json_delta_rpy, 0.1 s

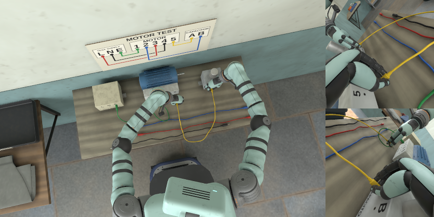R 549 -272 65, -3 -1 -100, -6 100 0, 6, tips 13 32 103, 18 51 105, 3 51 105. L 509 -71 61, 1 0 -100, 0 100 0, 6, tips 12 -28 105, 17 -47 105, 3 -47 106. Base. Camera 196 33 1485, 21 -1 -98, -20 -98 -3

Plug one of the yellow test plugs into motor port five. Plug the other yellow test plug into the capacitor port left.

{"right": {"grip": 0.00}, "left": {"grip": 0.00}}
